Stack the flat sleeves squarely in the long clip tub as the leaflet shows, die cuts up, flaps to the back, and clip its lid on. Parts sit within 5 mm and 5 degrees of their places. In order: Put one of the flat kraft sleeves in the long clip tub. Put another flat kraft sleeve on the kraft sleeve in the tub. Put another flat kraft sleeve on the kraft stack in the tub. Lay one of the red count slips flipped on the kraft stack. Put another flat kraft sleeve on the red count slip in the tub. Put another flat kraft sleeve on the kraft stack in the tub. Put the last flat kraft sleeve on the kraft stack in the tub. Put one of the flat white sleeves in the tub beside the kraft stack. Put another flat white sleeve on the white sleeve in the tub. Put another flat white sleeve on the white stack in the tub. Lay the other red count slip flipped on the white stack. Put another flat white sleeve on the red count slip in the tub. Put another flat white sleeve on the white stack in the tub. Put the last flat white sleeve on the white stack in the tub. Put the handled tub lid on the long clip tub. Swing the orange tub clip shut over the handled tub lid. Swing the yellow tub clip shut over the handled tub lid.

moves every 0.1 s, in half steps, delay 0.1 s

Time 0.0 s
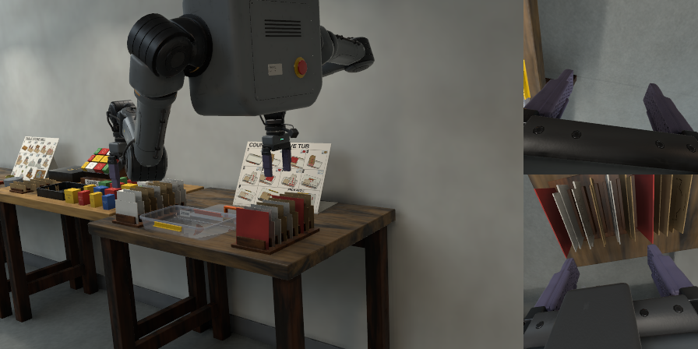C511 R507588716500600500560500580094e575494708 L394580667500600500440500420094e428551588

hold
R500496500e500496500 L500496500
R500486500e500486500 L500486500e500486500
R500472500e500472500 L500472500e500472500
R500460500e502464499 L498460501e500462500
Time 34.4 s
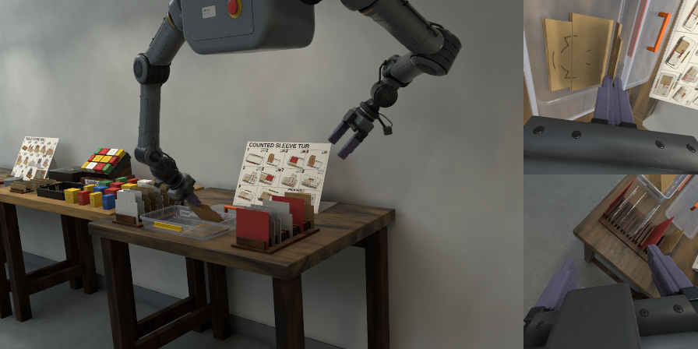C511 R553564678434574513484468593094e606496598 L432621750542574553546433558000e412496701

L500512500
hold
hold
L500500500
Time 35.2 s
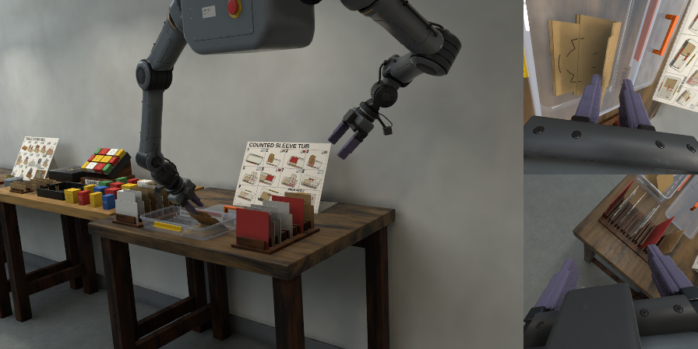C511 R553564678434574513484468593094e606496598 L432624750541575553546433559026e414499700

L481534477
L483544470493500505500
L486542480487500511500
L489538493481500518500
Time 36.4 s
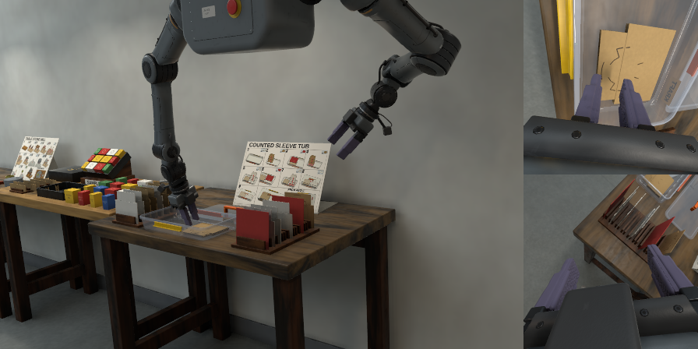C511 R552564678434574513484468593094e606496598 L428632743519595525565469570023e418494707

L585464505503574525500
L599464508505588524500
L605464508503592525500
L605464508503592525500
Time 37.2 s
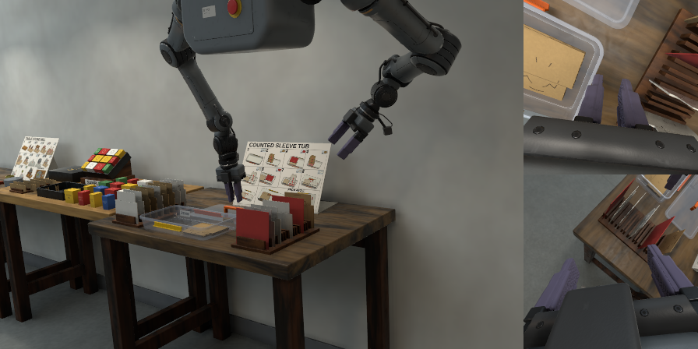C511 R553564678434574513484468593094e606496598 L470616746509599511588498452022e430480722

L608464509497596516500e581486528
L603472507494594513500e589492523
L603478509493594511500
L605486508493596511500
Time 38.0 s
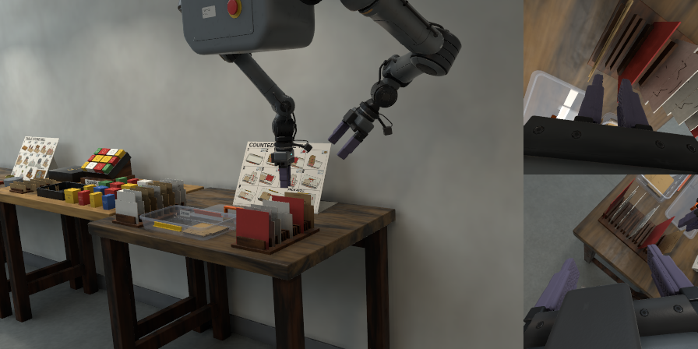C511 R553564678434574513484468593094e606496598 L516607750498600497462497407022e473479728

L543500501494540502500
L518502502498518501500
hold
L498500501500500500500
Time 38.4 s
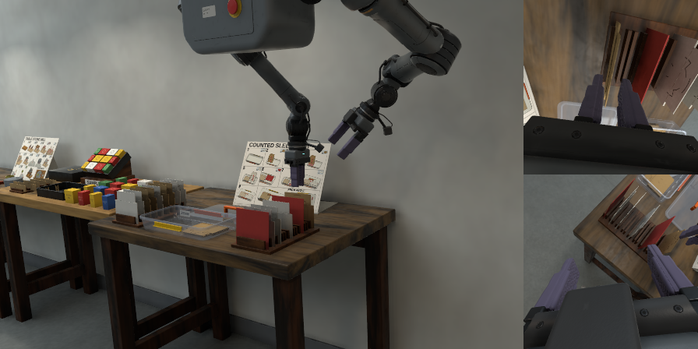C511 R553564678434574513484468593094e606496598 L524607750496600495440494421022e486482723

hold
L500504500
L499522498
L496540495499500498500
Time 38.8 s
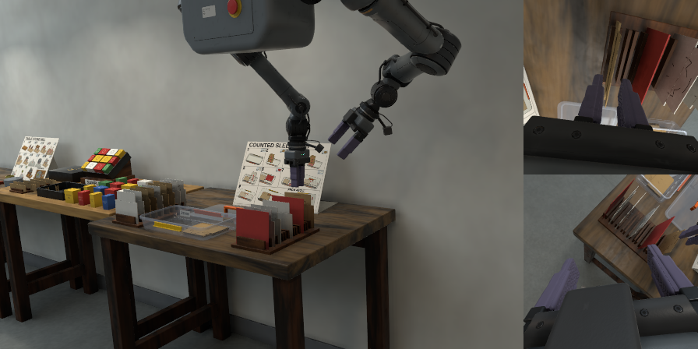C511 R553564678434574513484468593094e606496598 L524608751496600495440493421022e486483723

L498544494
L497536499
L502520499
hold
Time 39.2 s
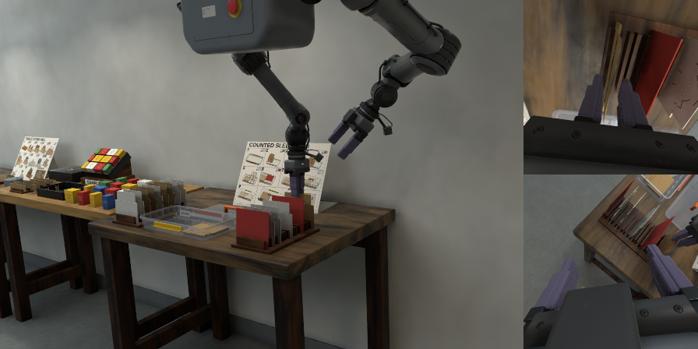C511 R553564678434574513484468593094e606496598 L523617750496600494440493421022e489490718

hold
L498500501500500500478
hold
hold
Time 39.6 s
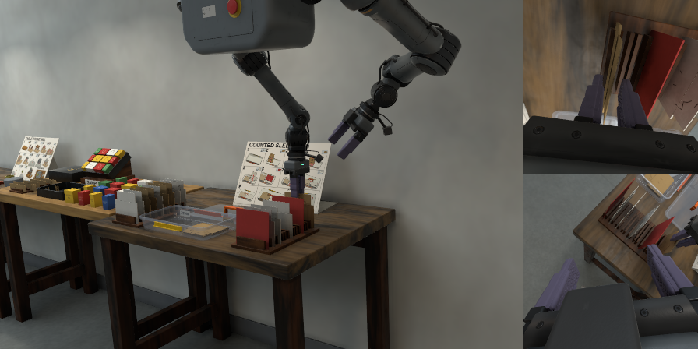C511 R553564678434574513484468593094e606496598 L523617750497600494440493421022e490491718

hold
hold
hold
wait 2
L501476502
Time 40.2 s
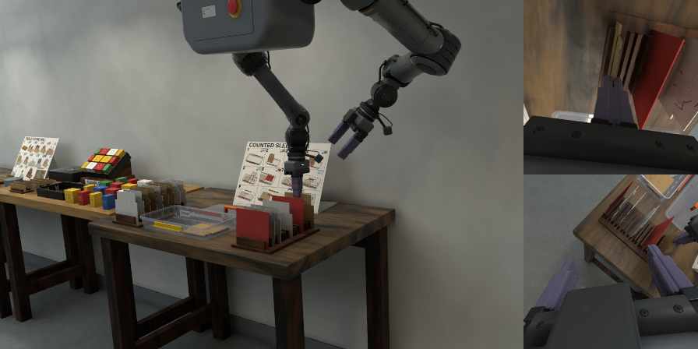C511 R553564678434574513484468593094e606496598 L523617750497600495440494421000e490491718

L500450504
L492428512502496499500
L476424515502490499500
L447448519505468496500
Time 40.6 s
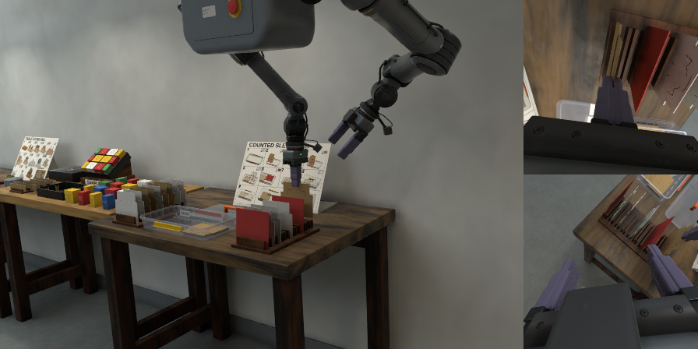C511 R553564678434574513484468593094e606496598 L522605751497600496441495419000e484482724

L421480518510444492500
L402494511513424489500
L396494508513412484500
L393492510512406481500
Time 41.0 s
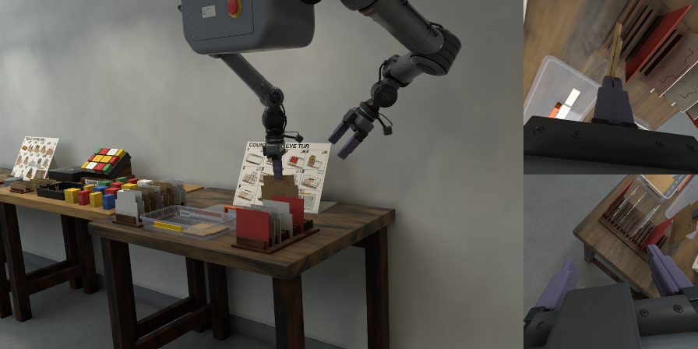C511 R553564678434574513484468593094e606496598 L504600755504600504484505401000e461474730

L392490508509406478500
L394488507507406472500
L395488509505406468500
L393492510503408467500
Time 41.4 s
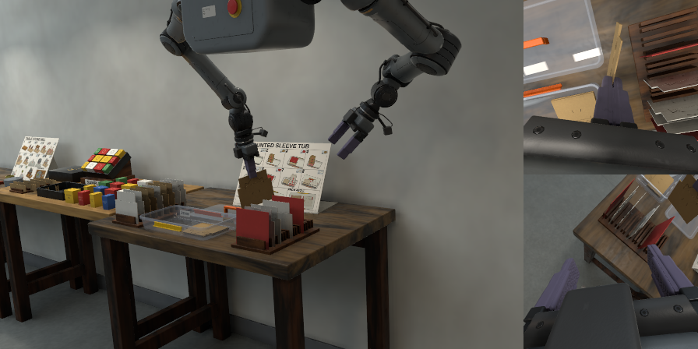C511 R553564678434574513484468593094e606496598 L480597757515597518555507417000e431471726

L395496509500410464500
L395500509496410461500
L395504509495412457500
L400512505493414453500
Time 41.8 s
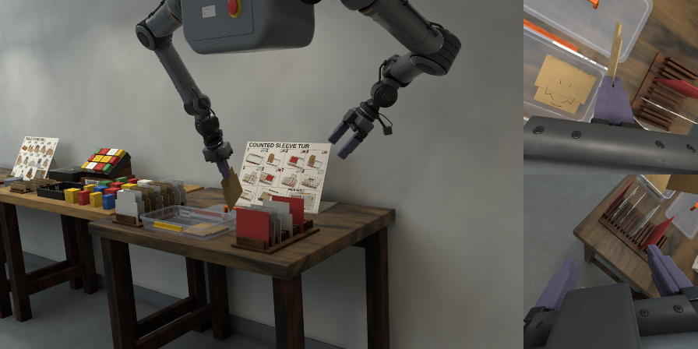C511 R553564678434574513484468593094e606496598 L457597759525592531595484472000e413465718

L406518500490416450500
L427526486488418449500
L445534473487422447500e514548497
L462542465490432448500e518568491
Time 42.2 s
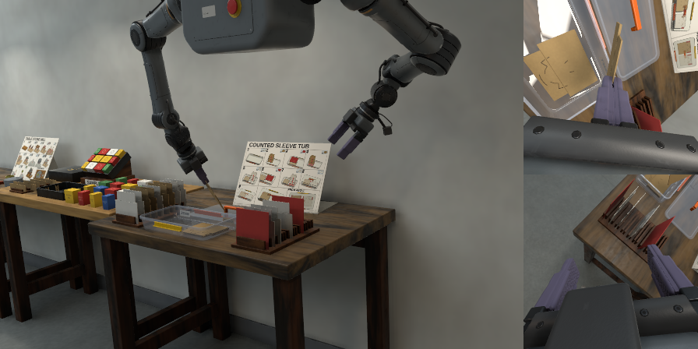C511 R553564678434574513484468593094e606496598 L438601757534584542580450533000e409467714

L473542467492446456500e515576482
L478534470496468472500
L489520481501486485500
L493510494
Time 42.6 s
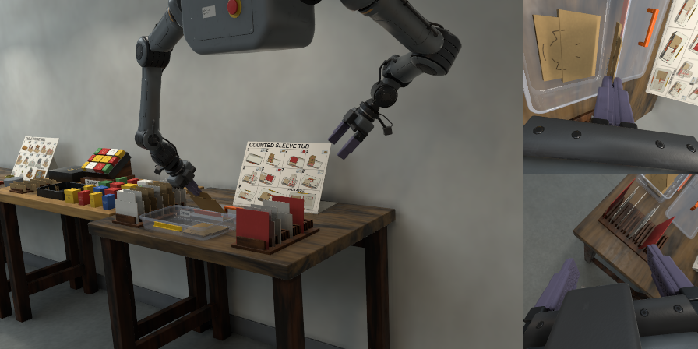C511 R553564678434574513484468593094e606496598 L432609751541576551548435558000e412481711

L497504499502498499500
hold
L502500499
L502504499
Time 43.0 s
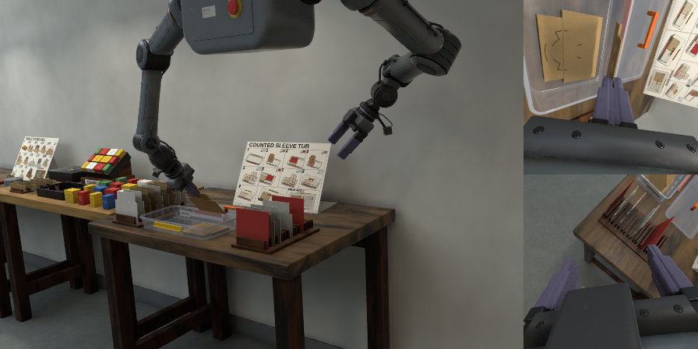C511 R553564678434574513484468593094e606496598 L432610750541574552546433558000e413484710

L501522502
L501542502
L502550499
L500550500
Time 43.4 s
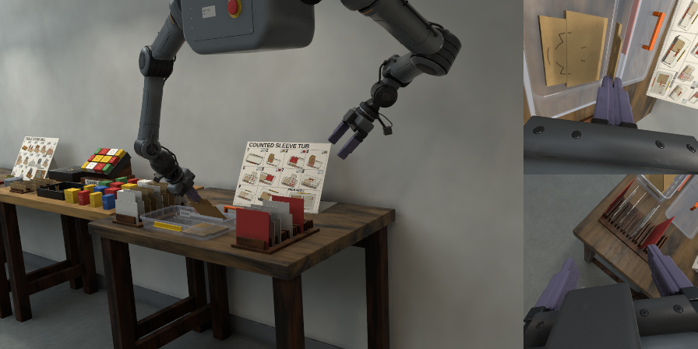C511 R553564678434574513484468593094e606496598 L432616750542574552546433558000e415489708

L498538501
L500522500500500500526
L500508500
L500502500
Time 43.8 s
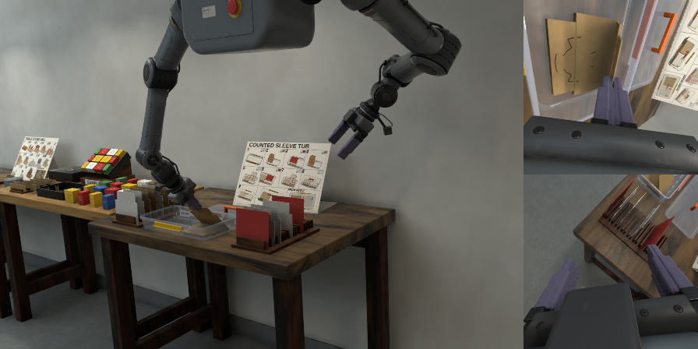C511 R553564678434574513484468593094e606496598 L432623751542574552546433558000e418499704

hold
hold
hold
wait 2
L489520487
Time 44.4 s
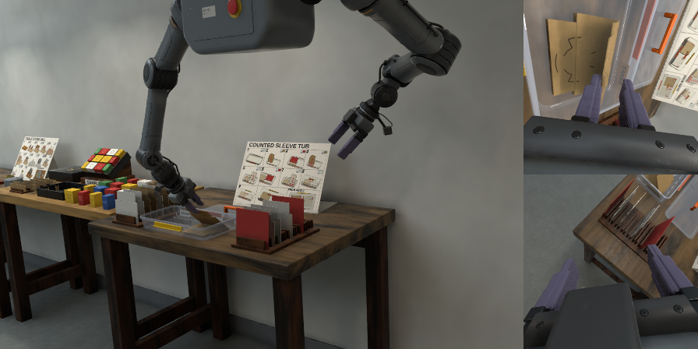C511 R553564678434574513484468593094e606496598 L432623750542574552546433558026e418499703

L480538475
L481544471495500504500
L484542480489500510500
L491540493479500518500
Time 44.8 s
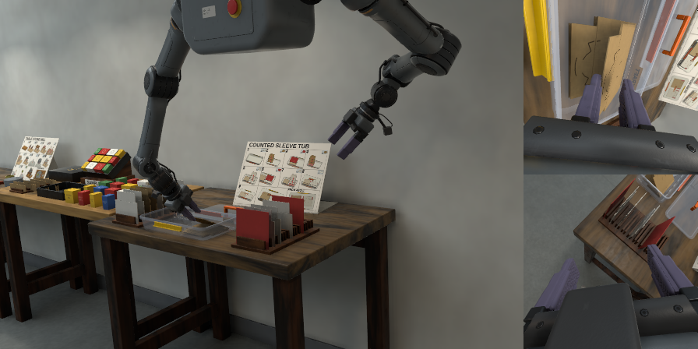C511 R553564678434574513484469593094e606496598 L429630746541576551547435559026e420506697

L496538495470500524500
L497532499469500526500
L497524497470500524500e532478541
L495496491480500516500e513464540
